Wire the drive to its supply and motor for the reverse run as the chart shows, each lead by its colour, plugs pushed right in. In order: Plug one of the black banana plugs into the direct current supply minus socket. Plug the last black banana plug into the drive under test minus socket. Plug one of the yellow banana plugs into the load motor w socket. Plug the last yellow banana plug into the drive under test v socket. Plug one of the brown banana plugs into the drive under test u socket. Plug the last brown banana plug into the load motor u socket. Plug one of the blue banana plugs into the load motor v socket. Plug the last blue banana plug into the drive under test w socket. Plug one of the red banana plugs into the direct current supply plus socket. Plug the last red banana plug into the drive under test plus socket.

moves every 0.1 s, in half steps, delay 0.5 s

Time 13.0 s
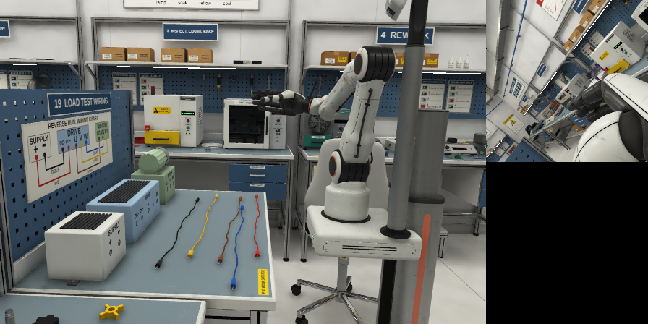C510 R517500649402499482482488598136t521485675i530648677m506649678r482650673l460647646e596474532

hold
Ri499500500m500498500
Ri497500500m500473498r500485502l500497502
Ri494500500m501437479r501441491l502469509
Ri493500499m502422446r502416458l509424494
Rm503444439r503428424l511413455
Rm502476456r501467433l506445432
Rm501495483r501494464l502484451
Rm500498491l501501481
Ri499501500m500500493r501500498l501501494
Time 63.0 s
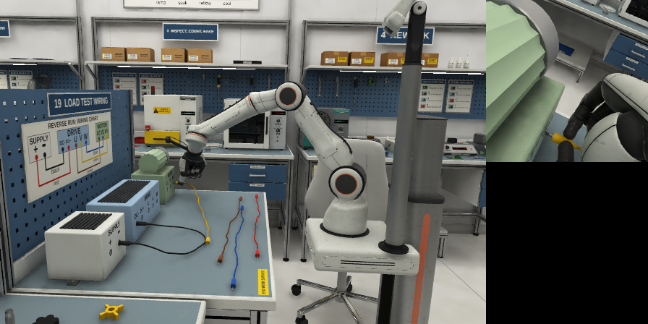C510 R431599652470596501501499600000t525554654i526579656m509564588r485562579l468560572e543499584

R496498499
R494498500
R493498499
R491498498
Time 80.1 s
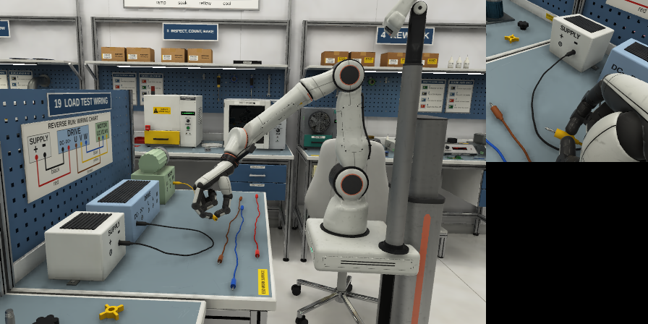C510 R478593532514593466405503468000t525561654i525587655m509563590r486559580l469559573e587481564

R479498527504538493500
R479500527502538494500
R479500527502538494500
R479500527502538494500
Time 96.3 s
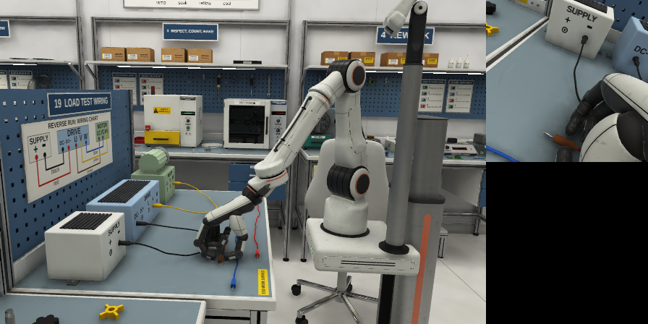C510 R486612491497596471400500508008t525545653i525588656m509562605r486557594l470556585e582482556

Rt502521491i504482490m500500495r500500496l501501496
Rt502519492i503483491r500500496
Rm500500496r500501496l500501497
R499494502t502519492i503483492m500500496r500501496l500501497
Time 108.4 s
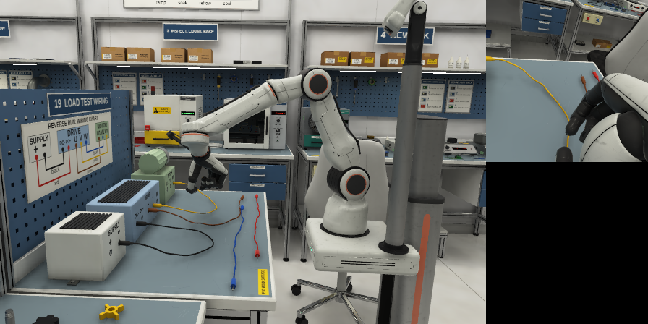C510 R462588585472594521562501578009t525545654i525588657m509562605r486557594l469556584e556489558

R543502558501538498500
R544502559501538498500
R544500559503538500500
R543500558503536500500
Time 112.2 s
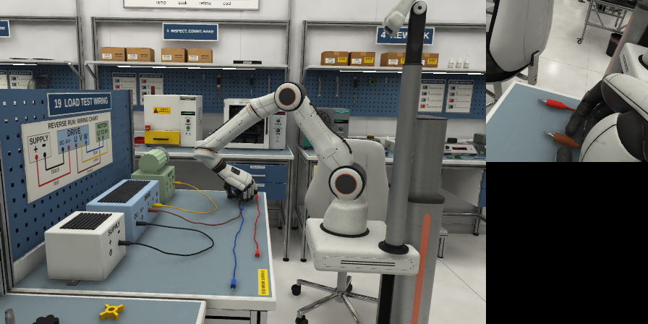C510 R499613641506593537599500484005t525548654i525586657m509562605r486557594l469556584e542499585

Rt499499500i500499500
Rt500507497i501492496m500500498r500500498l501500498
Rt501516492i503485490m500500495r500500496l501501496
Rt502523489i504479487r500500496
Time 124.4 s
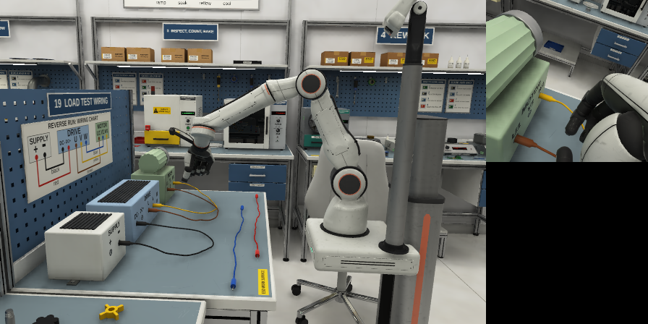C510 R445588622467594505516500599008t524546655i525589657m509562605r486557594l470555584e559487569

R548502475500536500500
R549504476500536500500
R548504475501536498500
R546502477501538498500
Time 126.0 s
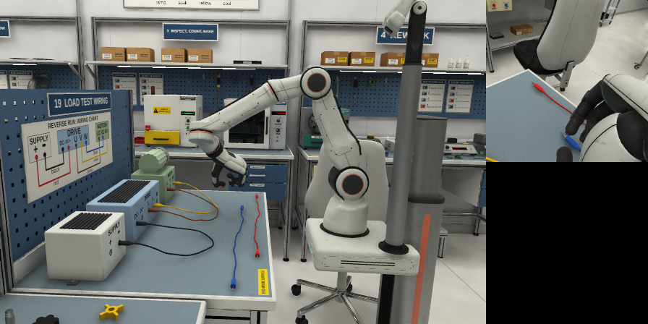C510 R488589603489593535596500530008t524546655i525589657m509562605r486557594l470555584e558488564

R516538493500512500500
R511536496498508499500
R506532500498504499500
R504528501
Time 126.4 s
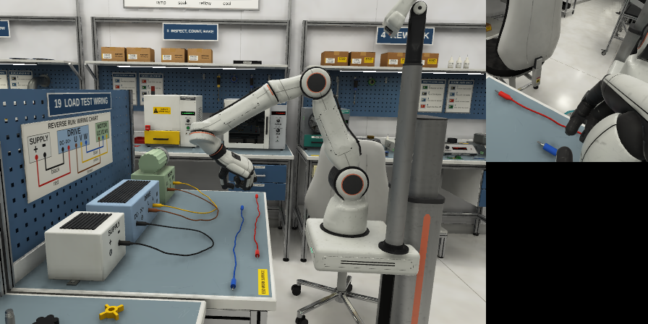C510 R497591599497593537600500507008t524546655i525589657m509562605r486557594l470555584e558488565

R503518500
R503506500
hold
hold
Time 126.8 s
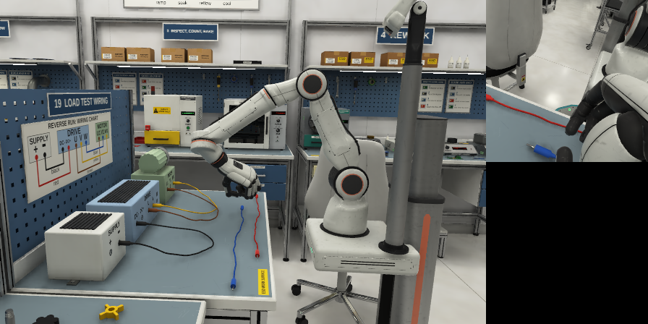C510 R500599597501593538600500498008t524546655i525589657m509562605r486557594l470555584e554490566

hold
R500516516
R500534531
R500540534
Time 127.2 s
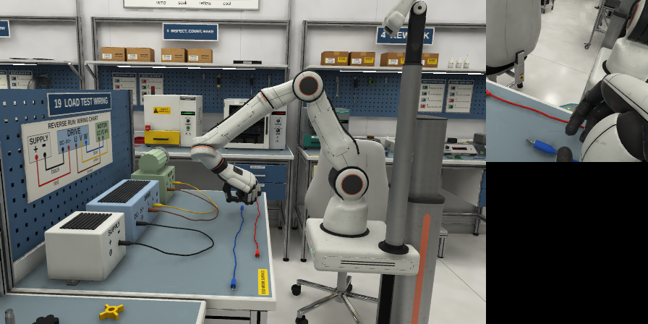C510 R500603597501593537600499498008t524546655i525589657m509562605r486557594l470555584e553490566

R499534526
R501526514
R502516504
R503508500
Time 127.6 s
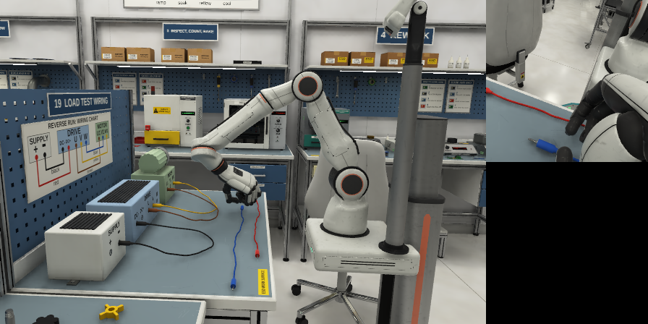C510 R500607601501593537600499498008t524546655i525589657m509562605r486557594l470555584e551491567

hold
hold
Rt500504500i501495500
hold
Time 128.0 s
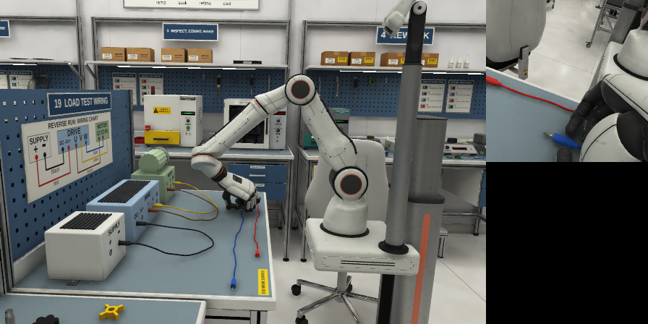C510 R499613604501593537600500498008t524546654i525588657m509562605r486557594l470555584e547493568

Ri500495500
Ri500495500
Rt499502501
Rt499502501i501495501
Rt499503500i500499500
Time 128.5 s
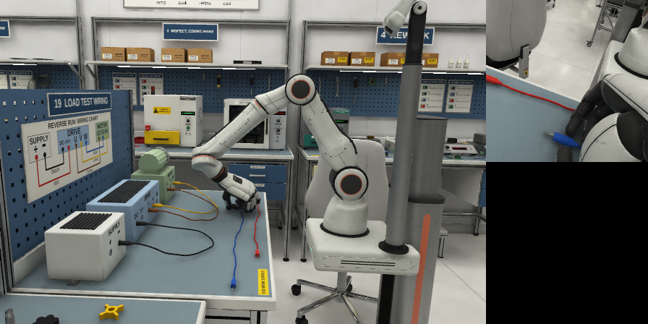C510 R499613604501593537600500498005t525547654i526586657m509562605r486557594l470555584e548493568

Rt499503499i500497498
Rt501512494i502489493m500500496r500500497l500501497
Rt502519490i504481488r500500496l501500496
R504498501t502521489i504480488m500500495r500500496l501501496
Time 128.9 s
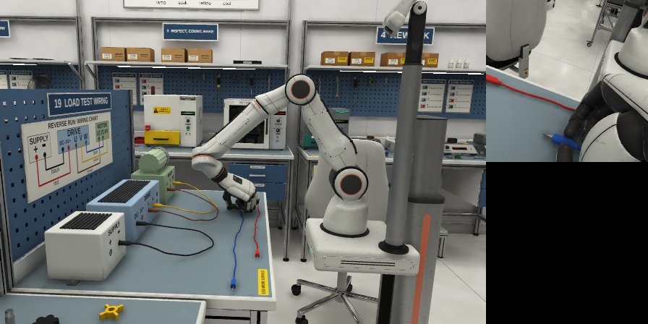C510 R499613604501593537600500498000t525550654i526581657m509562605r486557594l470555584e548493568

R503490500t502522489i504480488m500500495r500500496l501501496
R502480501t502520490i503481489r500500496
R502474501t501516492i502485492m500500496r500500496l500501497
R502460501t501511494i502489494m500500496r500501496l500501497
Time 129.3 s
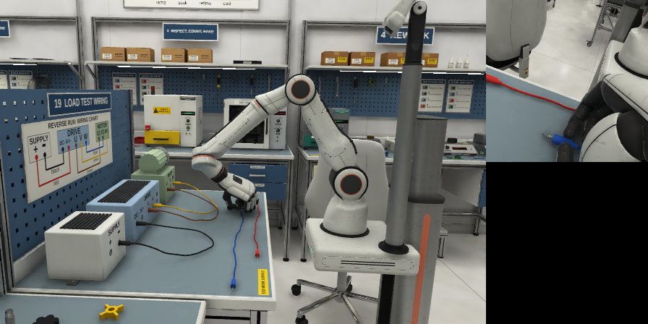C510 R499613604501593537600500498000t525552653i526578655m509562603r486557592l470556583e547493568

R500436500t501509496i501491496m500500496r500501496l500501497
R493424505500494500500t501510495i502490495m500500496r499501496l500501497
R480430514500482500500t501513494i502488494m500500496r499501496l500501497
R468450522500472500500t502515492i503486492m500501497
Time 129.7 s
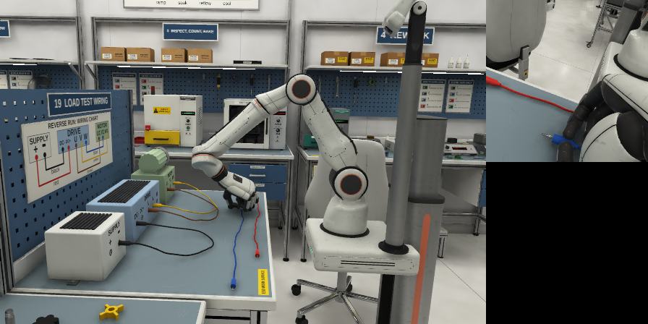C510 R500610604501593537600500498000t525553654i527578656m509562597r486557587l470557578e549492568

R462476526500468497500t502517491i503484490m500502498r500502498l500501498
R460492529501464498500t502520489i503481488m500502498
R460498529500462500500t503522488i503479487r500502499
R462498528499462502500r499502499
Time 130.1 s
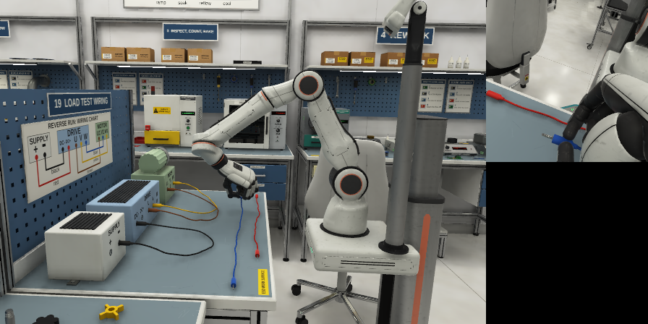C510 R498597605499593536600500502000t525552654i526578656m509562592r486558582l469558574e556489567

R462498528500464500500t504523487i503478486
R462498528500464500500
R460498529499462502500
R461498527499462502500
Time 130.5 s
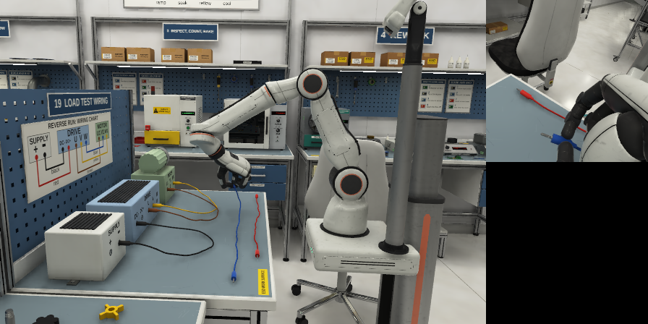C510 R489592611491593534596499528000t525553654i529578656m509564589r486560580l469560572e557488567

R460498529500462500500
R461498530500464500500
R461496530499464502500
R461496530499462502500
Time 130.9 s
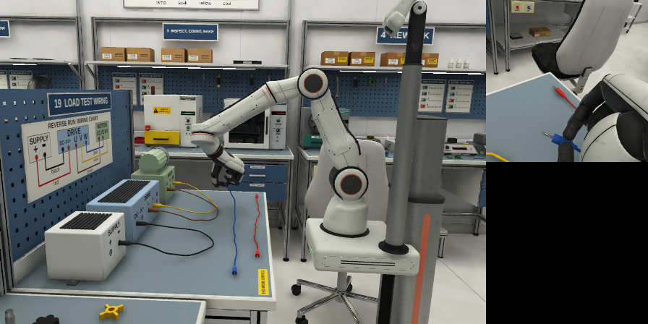C510 R480592617483594529585499553000t525553654i526577656m509564588r485561579l469560572e558488567

R461498530500462500500
R460498529500464500500t504524487i504479487
R460498529499464502500
R461498530499464502500
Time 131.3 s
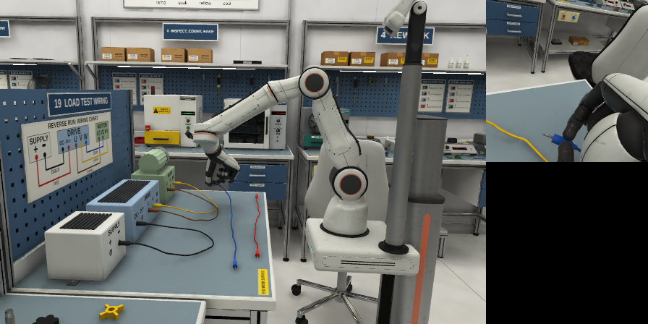C510 R470592623476594522567499574000t525553654i526577656m509564588r485561579l469560572e559487569

R464496527500466500500
R465498525500468500500
R468498522500472503500
R470502519500476503500
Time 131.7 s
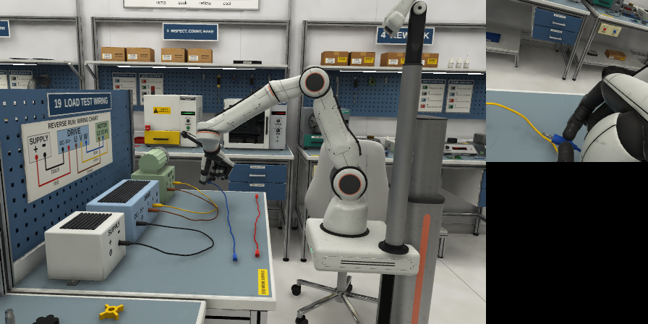C510 R461592629472595514543499590000t525553654i527577656m509564588r485561579l469560572e560487571

R469508515499480502500
R467514514499484502500
R470518511502488501500
R474520506
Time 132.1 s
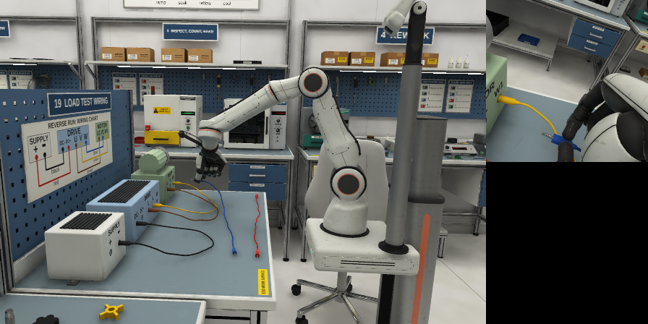C510 R452592634471595506519500598000t525553655i527577656m509564588r485561579l469560572e560488573

R476520503500496503500
R480516502t504522487i503480488
R486516501t504518490i503484491
R490510499
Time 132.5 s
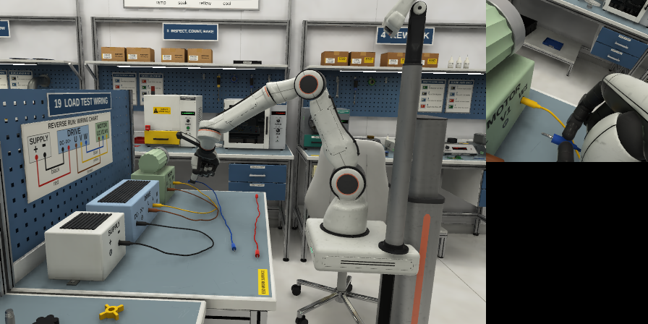C510 R445594637470595501505500600000t525553655i527577656m509564588r485561579l469560572e555490576

Rt503514493i502489494m500500499r500501498l500500499
Rt503511494i502491495r500501499
R503498500t502511494
Rm500500501l501500501
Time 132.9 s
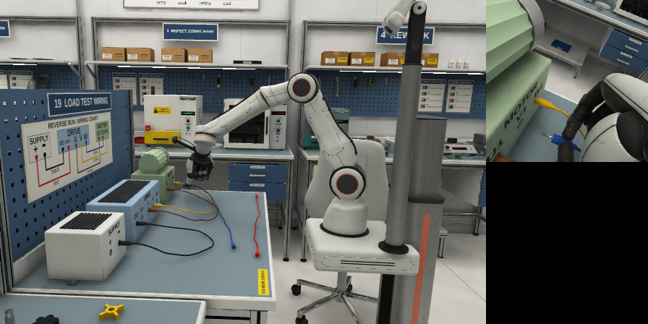C510 R440599638470595501502500600000t525553655i527577657m509564588r485561579l469560572e551492577

R500500500
R490498502
R479498503
R473498503
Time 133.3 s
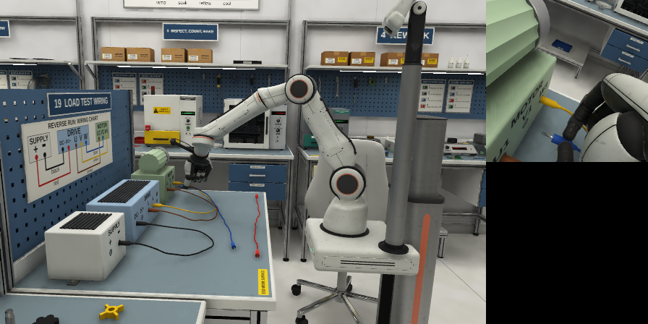C510 R439600638469595501502500600000t526553655i526577657m509564588r486562578l468560571e550493577

R473498503
R479496503
R489496501t502514493i502488494r500499500
R494498500t502511494i501491495
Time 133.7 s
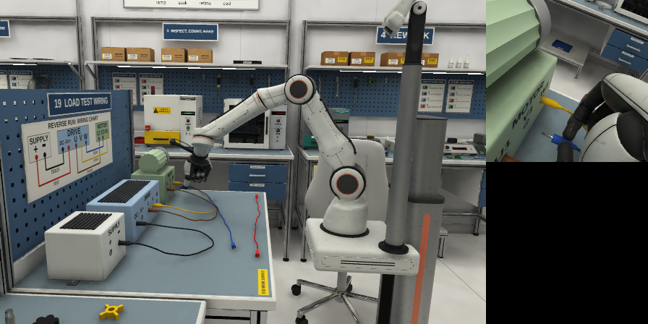C510 R437600638469595501502500600000t526553655i526577657m509564589r486562579l468560572e548494578

R493498499t503513494i502490495
Rt503515492i502487493
Rt504517491i503485492
Rt504520489i503483490
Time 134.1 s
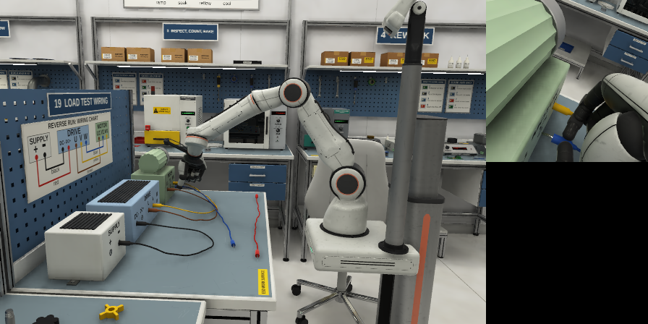C510 R431600639470595501502500600000t526553655i526578657m509564589r486562579l468560572e545496578

Rt504522488i504481489
Rt505524486i504478486
R504496498
R511496499
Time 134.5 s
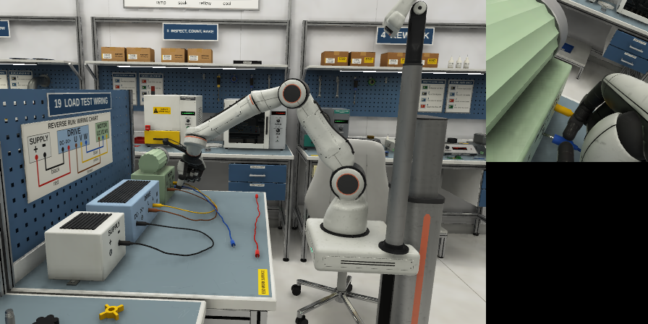C510 R431600639469595501503500600000t525553654i526578657m509564589r486561579l468560572e544497579

R517500502t505520488i504481489r500501499
R520500501t504516491i503485492m500501498r500502498l500501499
R516498500t503512493i502490494
Rt503511494i502491495m500500499r500500499
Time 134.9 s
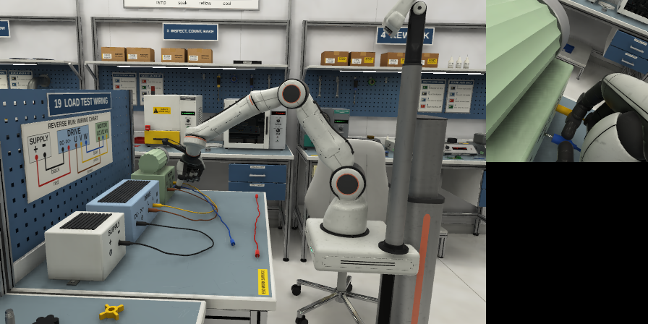C510 R430600639469595501502500600000t525553655i526578657m509564589r486561579l468560572e544496578

Rt502511494m500499501r500499500l501499501
Rr500499501
hold
R498498499
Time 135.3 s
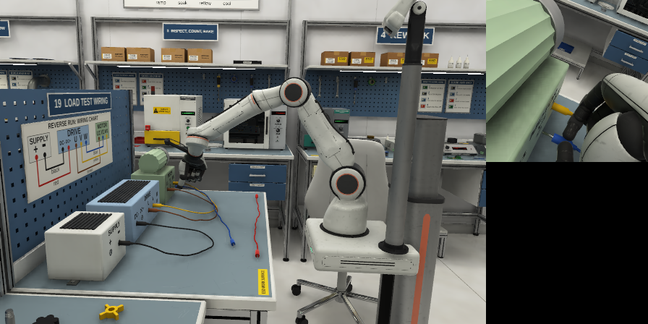C510 R433600639469595501502500600000t526553655i526578657m509565588r486562578l468560571e546495578

R494498498
R489498498
R489498498
R493498499
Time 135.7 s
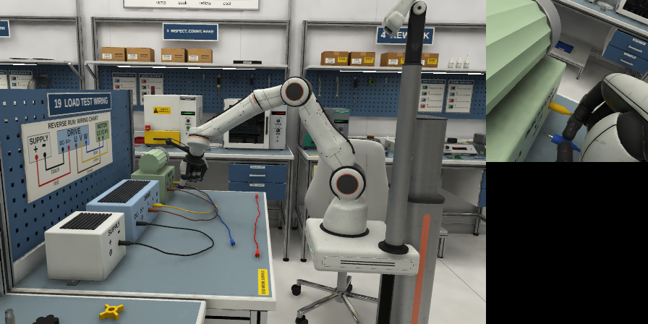C510 R434600639469595501502500600000t526553655i527578657m510564588r486561579l468560571e546495578

R496498499
R496498499
R497498500
hold
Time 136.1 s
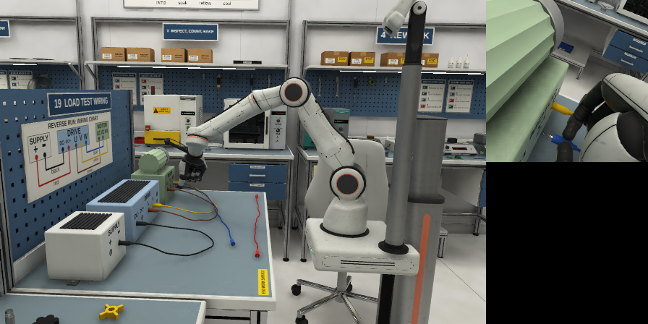C510 R432600639469595501502500600000t526553655i527578657m510564588r486561579l468560572e545496578

hold
R497498500
R493498499
R490498499t503513493i502489494m500500501
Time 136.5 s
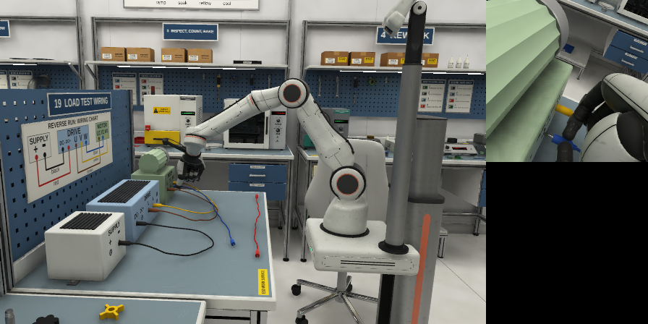C510 R430600639469595501502500600000t526553655i527578657m510564588r486561579l468560572e544497578

R490498499t503515492i502487493
R493498499t504517491i503485492
R496498499t504520489i503483490
R493498499t504522487i503480488
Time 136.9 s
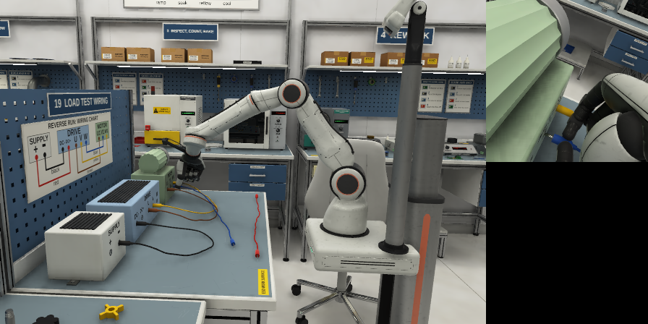C510 R430600639469595501502500600000t526553655i527578657m510564588r486561579l468560572e544497578

Rt503524486i500477485
R491498498i503478486
Rt506524486
R491498498
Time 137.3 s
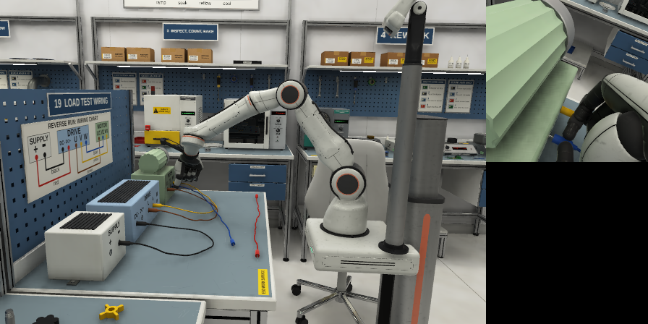C510 R429600639469595501503500600000t527553654i530578657m509564589r486561579l468560572e543498579

R491500498
R489500498
R489498498
R487498497
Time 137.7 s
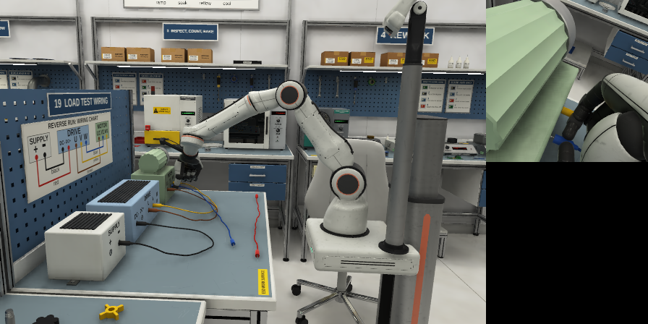C510 R428600639469595501503500600000t524553654i526578657m509564589r486561579l468560572e542498579

R486498498t504523487i505477485
R483498498
R486500498
hold
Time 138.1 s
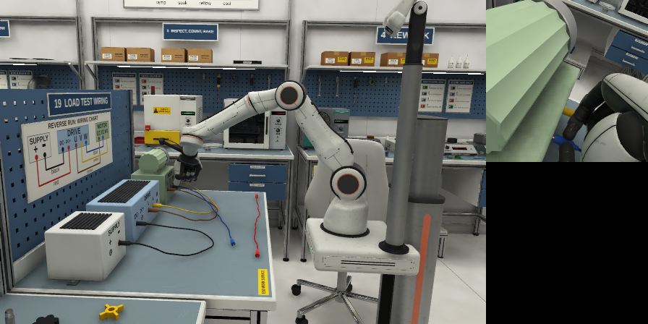C510 R427600639469595501503500600000t524553654i526578657m509564589r486561579l468560572e542498579

hold
R496500499
R500500500
R503500500
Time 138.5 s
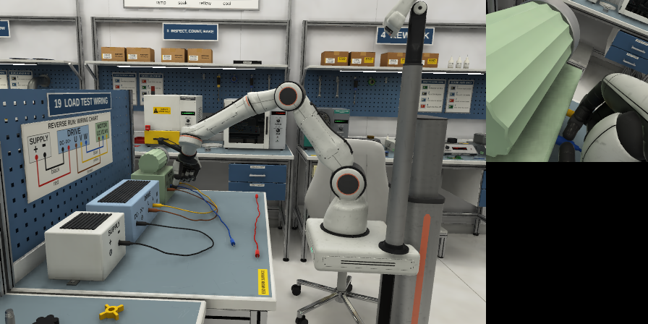C510 R426599639469595501503500600000t523553654i526578657m509564589r486561579l468560572e541499579

R504500501
hold
R503500500
hold
R500500500
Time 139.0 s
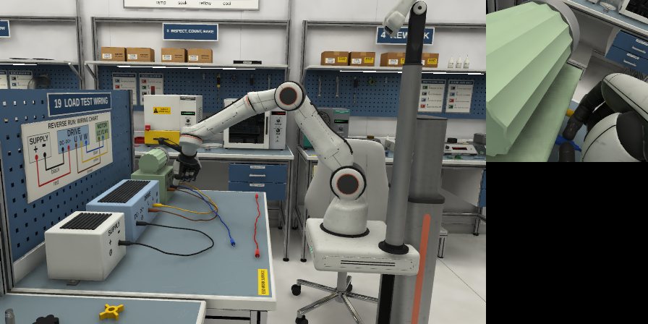C510 R426599639469595501502500600000t524553654i526578657m509564589r486561579l468560572e541499579

hold
R500500500
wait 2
Rt502512494i502488493
Rt500499500i500499500
Ri500501500
Rt500498500i500502500
Rt500498500i500503500
Rt501497500i500503500
Rt501491501i499509500m500498506r500498505l501498505
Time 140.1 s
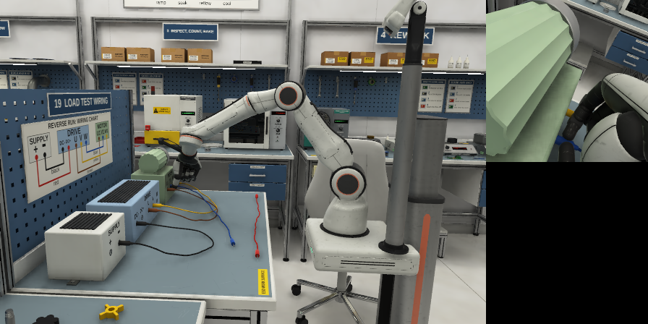C510 R426599639469595501502500600000t524553654i526578657m509564589r486561579l468560572e541499579

Rt501490501m500497510l500498504
Rt501490501m500497511r500497510l501497508
Rm499500509r500499506l501499503
Rt500494500i499503500m499501506r500500505l502497505
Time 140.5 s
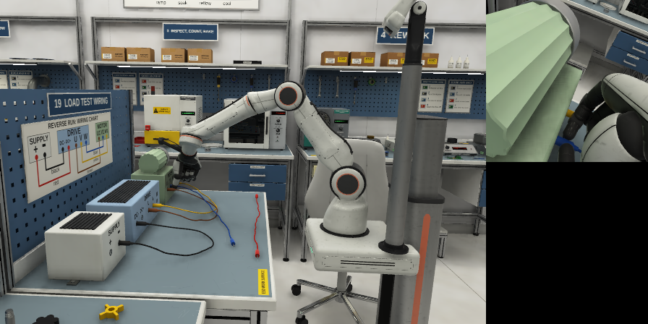C510 R426599639469595501502500600000t523551654i526581657m509564589r486561579l468560572e541499579

Rt500495501m500500503r500500503l501498504
Rm500500502r500500503
Ri499502501m500500502r500500503
Rt499498501r500499502l500501502
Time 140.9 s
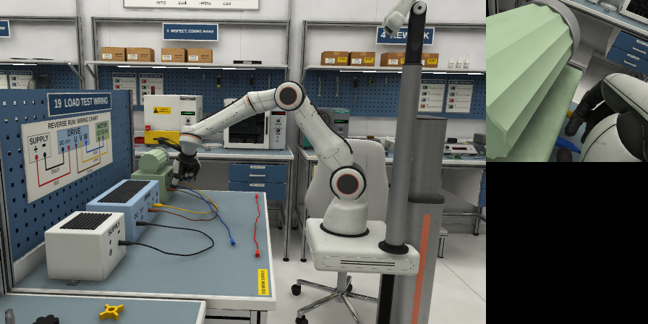C510 R426599639469595501502500600009t525543654i525587656m509561601r486558588l469556579e541499579

Rm500501501
Rt499499501r500499501
R507494498t499499501
R515476497t499500501
R528462498i500499500
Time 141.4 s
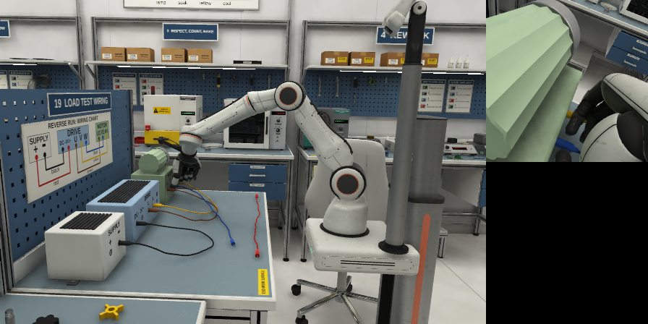C510 R426599639469595500502500600012t525541654i525589656m509561605r486558593l470555584e541499579

R543460500t500504500
R548468499t500504499
R544476498i500499499
R538480499
R533484499
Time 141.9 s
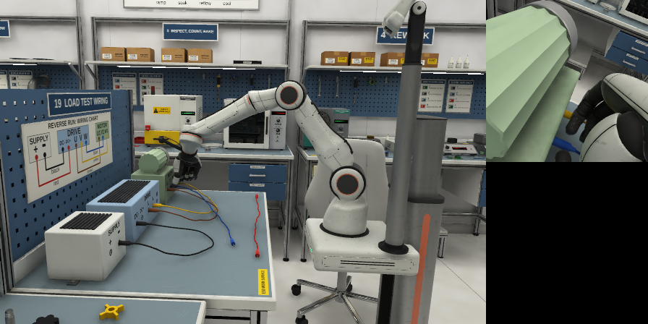C510 R428596639469595501502500600014t524541655i525590657m509562605r486557593l470555584e545496578

R523488501i500499500
hold
hold
R501500498
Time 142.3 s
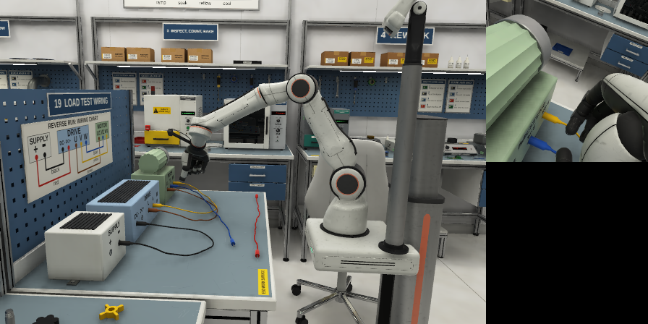C510 R437589639469595501502500600010t524545655i525589657m509562605r486557593l470555584e554491576

hold
hold
hold
B498505500
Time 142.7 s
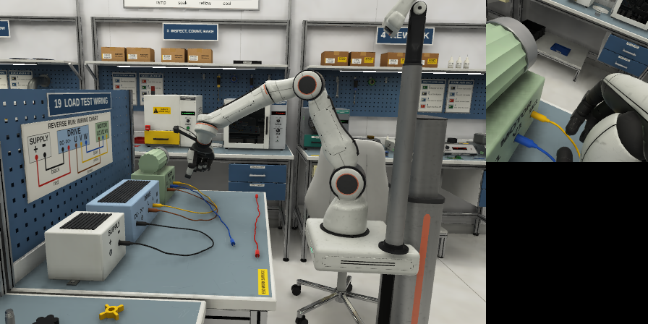C510 R441588639469595501502500600009t524545654i525589657m509562605r486557593l470555584e556489576

B496515501
B493526502
B490535502
B487544502
B485551503
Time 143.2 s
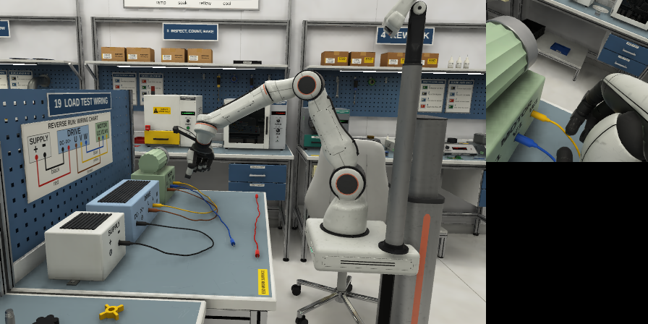C510 R441588639469595501502500600009t524545654i525588657m509562605r486557593l470555584e556489575

B483556504
B481560504
B481563504
B481564504
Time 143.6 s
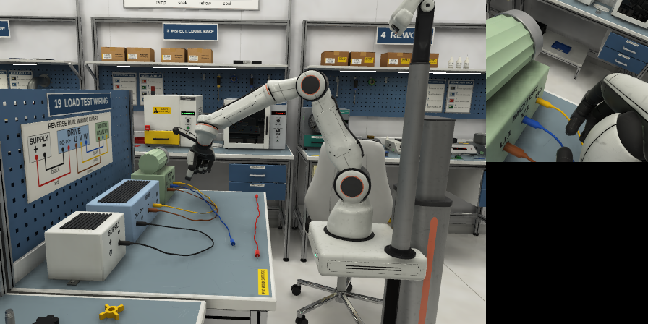C510 R444588625469595500502500600009t524545654i525588657m509562605r486557593l470555584e560489560

B482561504
B483558504
B484554503
B486548503
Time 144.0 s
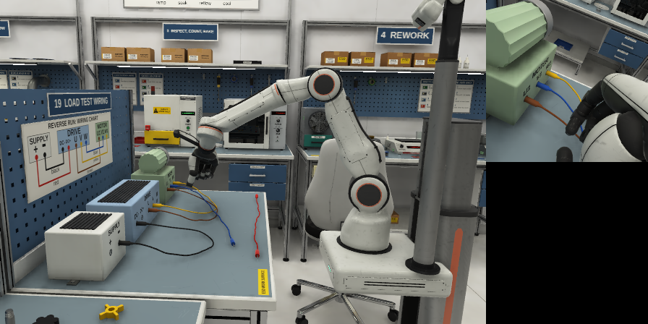C510 R449588598469595500501500600009t524545654i525588657m509562605r486557593l470555584e566489532

B489539502
B491530502
B494521501
B497510501
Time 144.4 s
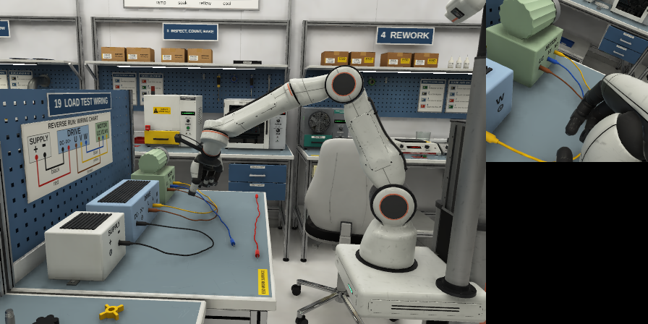C510 R455588568469595500499500600009t524545654i525588657m509562605r486557593l470555584e573489506

hold
hold
hold
hold
